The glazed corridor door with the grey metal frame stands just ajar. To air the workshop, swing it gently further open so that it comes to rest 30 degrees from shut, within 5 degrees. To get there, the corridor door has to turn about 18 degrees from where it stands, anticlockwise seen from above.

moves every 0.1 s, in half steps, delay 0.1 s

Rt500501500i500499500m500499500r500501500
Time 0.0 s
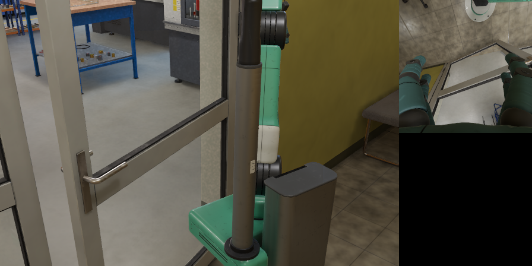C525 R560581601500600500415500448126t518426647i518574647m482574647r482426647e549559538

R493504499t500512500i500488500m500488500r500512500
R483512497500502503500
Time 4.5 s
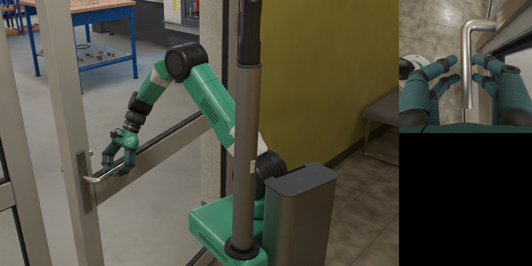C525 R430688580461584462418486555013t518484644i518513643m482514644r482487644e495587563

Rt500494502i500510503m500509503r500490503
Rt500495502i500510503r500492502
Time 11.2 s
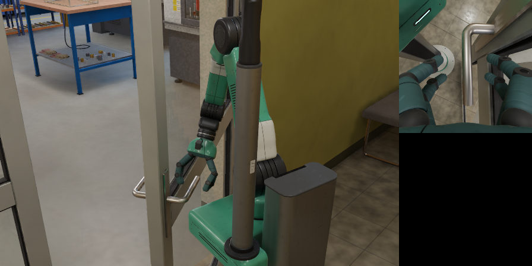C525 R499683551473584453406486530070t518457647i518543646m482543646r482457647e530564549

R527442493
R533440490
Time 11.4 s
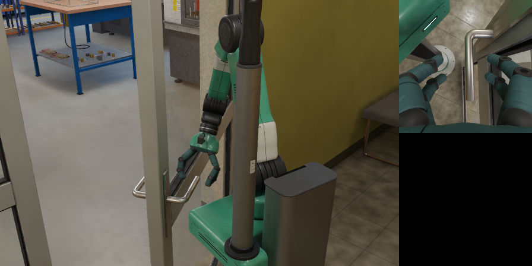C525 R501678550473584453406486530071t518456647i518543646m482543646r482456647e533562543

R538438487
R540442486
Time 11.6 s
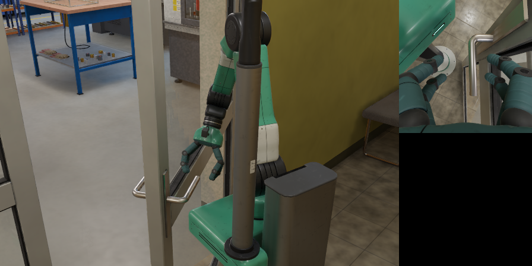C525 R506670549472584454406486530071t518456647i518543646m482543646r482456647e538558533

R541448487
R535460490
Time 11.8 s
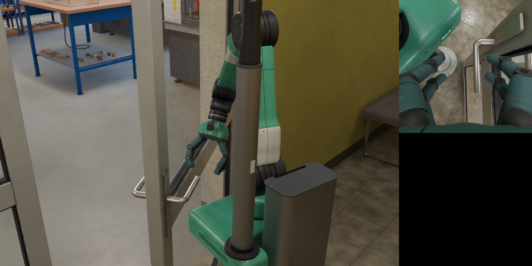C525 R510665548472584454406486530071t518456647i518543646m482543646r482456647e541557527

R525472492
R514484494
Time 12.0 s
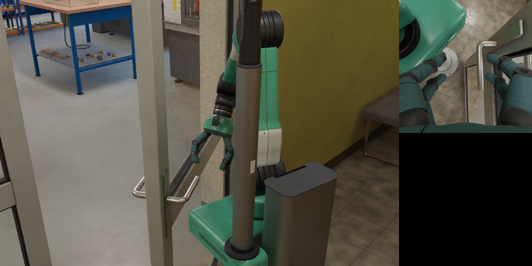C525 R512662547472584454406486530071t518456647i518543646m482543646r482456647e542557524

hold
R501498501
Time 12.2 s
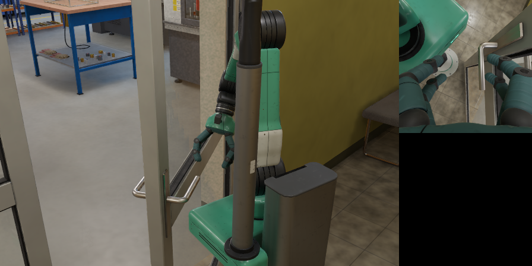C525 R513661546473584453406486530071t518456647i518543646m482543646r482456647e543556522

hold
R500500500
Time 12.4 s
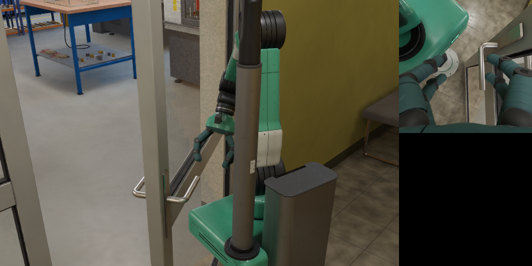C525 R513661546473584453406486530071t518456647i518543646m482543646r482456647e543556522

hold
hold
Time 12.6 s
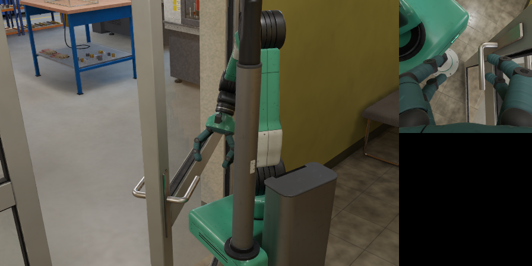C525 R514661546473584453406486530071t518456647i518543646m482543646r482456647e543556522

hold
hold
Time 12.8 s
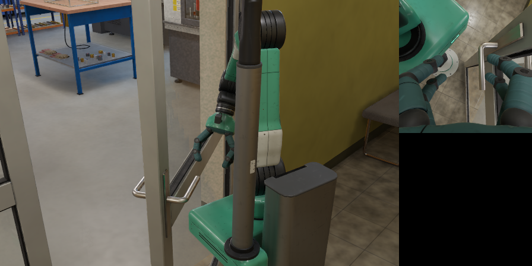C525 R513661546473584453406486530071t518456647i518543646m482543646r482456647e543556522

hold
hold
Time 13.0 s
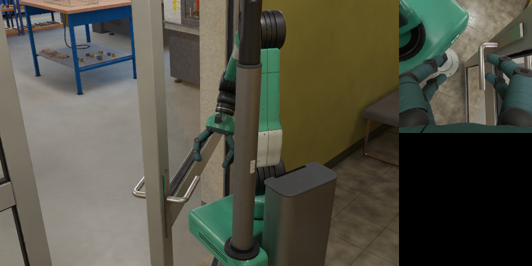C525 R513661546473584453406486530071t518456647i518543646m482543646r482456647e543556522

hold
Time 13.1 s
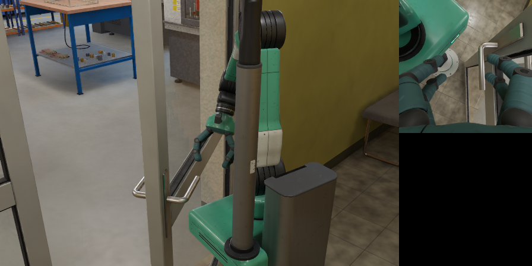C525 R513661546473584453406486530071t518456647i518543646m482543646r482456647e543556522

hold
hold
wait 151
done
